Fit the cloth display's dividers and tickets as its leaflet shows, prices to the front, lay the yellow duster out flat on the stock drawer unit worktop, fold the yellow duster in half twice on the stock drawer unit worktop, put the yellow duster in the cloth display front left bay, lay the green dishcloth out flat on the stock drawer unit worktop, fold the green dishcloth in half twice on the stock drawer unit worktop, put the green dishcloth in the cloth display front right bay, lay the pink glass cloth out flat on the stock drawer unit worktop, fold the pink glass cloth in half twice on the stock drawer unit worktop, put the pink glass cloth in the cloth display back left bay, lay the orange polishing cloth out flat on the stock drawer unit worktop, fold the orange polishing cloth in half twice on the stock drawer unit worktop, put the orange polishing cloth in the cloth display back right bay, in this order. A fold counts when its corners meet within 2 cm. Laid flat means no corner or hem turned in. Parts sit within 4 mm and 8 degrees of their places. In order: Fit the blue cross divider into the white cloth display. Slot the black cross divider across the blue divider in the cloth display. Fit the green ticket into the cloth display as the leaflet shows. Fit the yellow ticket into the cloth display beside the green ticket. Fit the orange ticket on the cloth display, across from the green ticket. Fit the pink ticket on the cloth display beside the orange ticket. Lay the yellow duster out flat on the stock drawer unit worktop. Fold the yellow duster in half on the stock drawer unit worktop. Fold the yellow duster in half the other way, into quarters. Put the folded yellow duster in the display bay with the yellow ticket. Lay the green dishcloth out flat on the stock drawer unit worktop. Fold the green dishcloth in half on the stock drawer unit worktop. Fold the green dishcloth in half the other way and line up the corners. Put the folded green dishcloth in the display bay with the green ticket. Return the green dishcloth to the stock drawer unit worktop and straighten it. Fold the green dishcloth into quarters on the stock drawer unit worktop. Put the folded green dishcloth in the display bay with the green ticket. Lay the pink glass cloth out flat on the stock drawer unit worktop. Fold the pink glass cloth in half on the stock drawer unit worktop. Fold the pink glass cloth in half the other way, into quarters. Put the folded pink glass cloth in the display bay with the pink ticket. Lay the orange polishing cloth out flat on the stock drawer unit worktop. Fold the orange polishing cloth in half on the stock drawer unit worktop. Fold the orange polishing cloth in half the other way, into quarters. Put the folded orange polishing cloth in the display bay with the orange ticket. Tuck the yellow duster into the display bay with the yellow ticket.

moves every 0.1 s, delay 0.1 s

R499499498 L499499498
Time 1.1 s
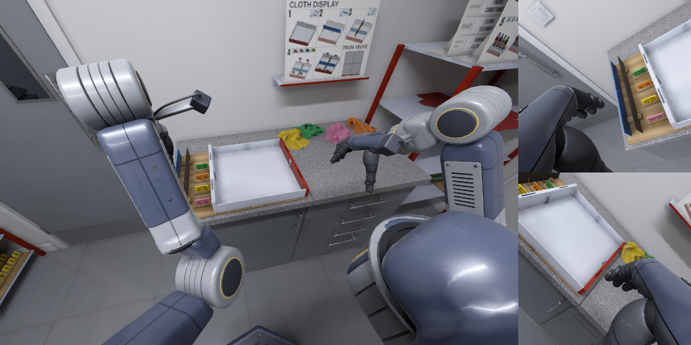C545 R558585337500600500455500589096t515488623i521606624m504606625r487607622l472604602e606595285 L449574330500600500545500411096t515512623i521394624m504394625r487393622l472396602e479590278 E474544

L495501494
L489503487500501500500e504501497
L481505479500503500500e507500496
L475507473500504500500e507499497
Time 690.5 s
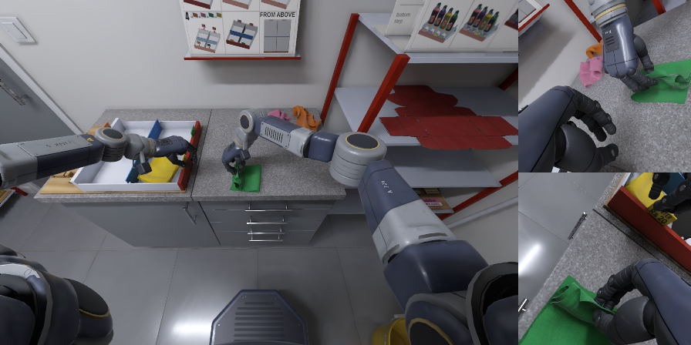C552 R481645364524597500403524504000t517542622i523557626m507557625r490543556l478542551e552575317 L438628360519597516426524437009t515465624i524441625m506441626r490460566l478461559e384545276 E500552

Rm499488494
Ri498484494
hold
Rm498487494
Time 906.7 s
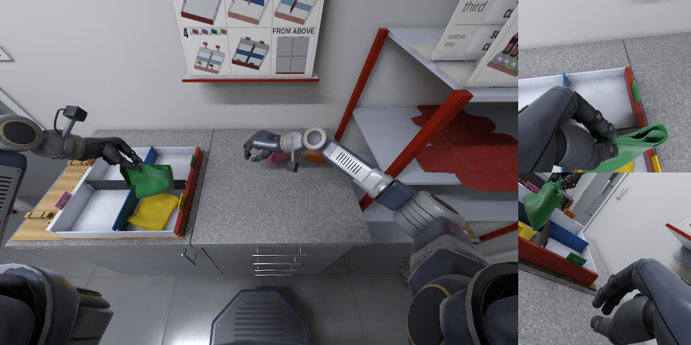C552 R493624363456588516417453530007t515536625i523558626m507557626r490540566l479539560e592598295 L412608338554584489519475405000t514465626i524450626m506448626r490457556l478458551e380590247 E500552

L498513501499499502500
L499512505499499502500
L499511507499499502500
L499509509499500502500
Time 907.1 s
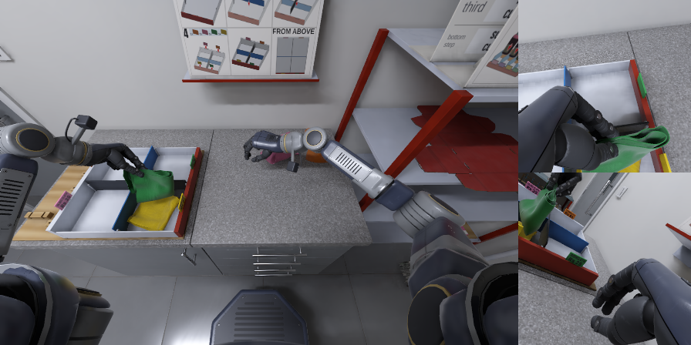C552 R493624363456588516417453530007t515536625i523558626m507557626r490540566l479539560e592598295 L410614340551585488521474406000t514465626i524450626m506448626r490457556l478458551e381592248 E500552

L499508510499500501500
L500506508499499501500
L500504505
hold
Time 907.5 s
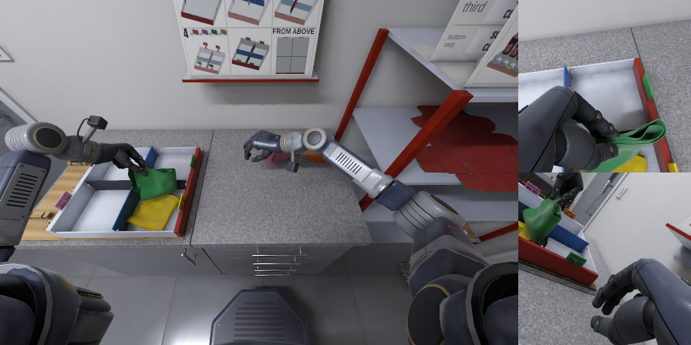C552 R493624363456588516417453530007t515536625i523558626m507557626r490540566l479539560e592598295 L410618343550586486522472406000t514465626i524450626m506448626r490457556l478458551e382592251 E500552

hold
L501499499
hold
hold
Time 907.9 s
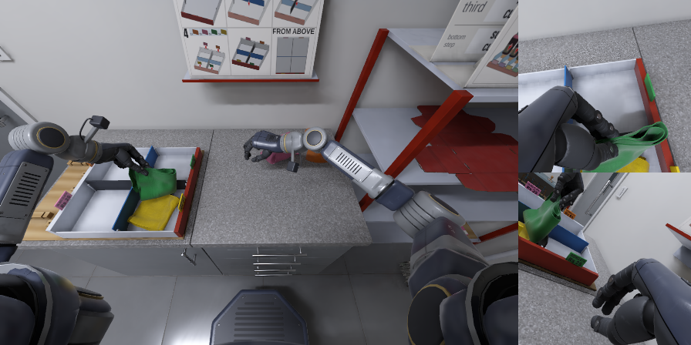C552 R493624363456588516417453530007t515536625i523558626m507557626r490540566l479539560e592598295 L410618344550586487522473406000t514465626i524450626m506448626r490457556l478458551e382592251 E500552

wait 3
L501499499
L501501502
L501504506499500501500
L501508509
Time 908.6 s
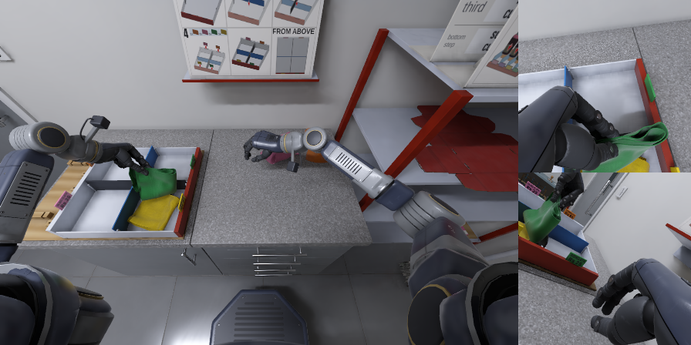C552 R493624363456588516417453530007t515536625i523558626m507557626r490540566l479539560e592598295 L410619345550586487522473406000t514465626i524450626m506448626r490457556l478458551e382592253 E500552

L501509511499499502500
L501510512499499502500e500496513
L500510512499499502500
L500510512499500502500
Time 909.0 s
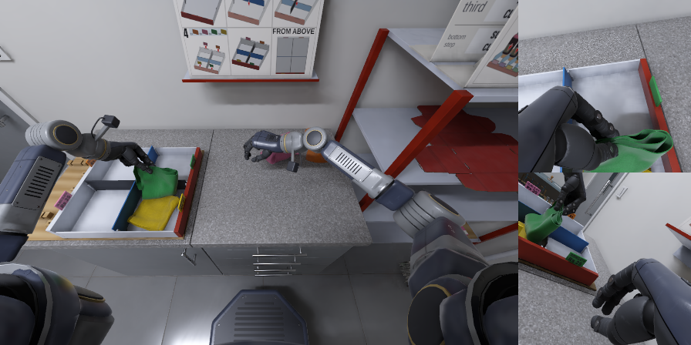C552 R493624363456588516417453530007t515536625i523558626m507557626r490540566l479539560e592598295 L409623350548587485524471407000t514465626i524450626m506448626r490457556l478458551e382590258 E500552

L501511512499500503500
L501511512498499503500
L501511511498499503500
L500511511499499503500
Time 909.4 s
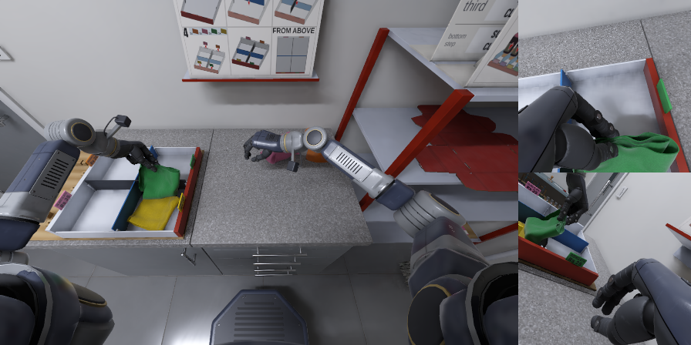C552 R493624363456588516417453530007t515536625i523558626m507557626r490540566l479539560e592598295 L409628356545588483525469408000t514464626i524450626m506448626r490457556l478458551e384590264 E500552

L501510512499499504500
L501510512499500504500
L501510512499501504500
L501510513499501505500
